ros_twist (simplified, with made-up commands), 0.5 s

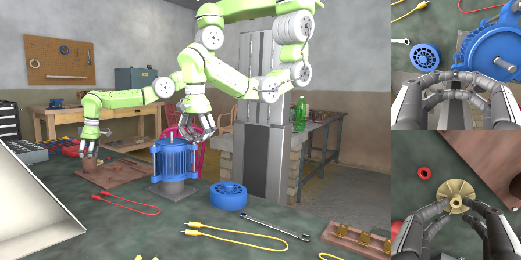R 564 -482 26, 10 -10 -99, 72 70 0, 24, tips 19 -20 147, 18 20 147, -18 20 147, -18 -20 147. L 473 65 173, -9 0 -100, 10 -100 0, 6, tips 19 11 131, 18 -11 132, -18 -6 130, -18 6 130. Base. Camera 1076 573 356, -75 -64 -18, -65 76 1

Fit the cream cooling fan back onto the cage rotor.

right_twist: {linear: {x: 0.000, y: 0.000, z: 0.000}, angular: {x: 0.00, y: 0.00, z: 0.00}}
right_gripper: {position: 0.018}
right_thumb: {thumb_x: 0.000, thumb_y: 0.001, thumb_z: 0.001}
right_index: {index_x: 0.000, index_y: -0.003, index_z: -0.001}
right_middle: {middle_x: 0.000, middle_y: -0.015, middle_z: 0.000}
right_ring: {ring_x: 0.000, ring_y: 0.015, ring_z: 0.000}
left_twist: {linear: {x: 0.014, y: -0.023, z: 0.000}, angular: {x: 0.00, y: -0.01, z: 1.56}}
left_gripper: {position: 0.016}
left_thumb: {thumb_x: 0.000, thumb_y: 0.008, thumb_z: 0.000}
left_index: {index_x: 0.000, index_y: -0.010, index_z: 0.000}
left_middle: {middle_x: 0.000, middle_y: -0.017, middle_z: 0.002}
left_ring: {ring_x: 0.000, ring_y: 0.017, ring_z: 0.002}
cmd_vel: {linear: {x: 0.000, y: 0.000}, angular: {z: 0.000}}
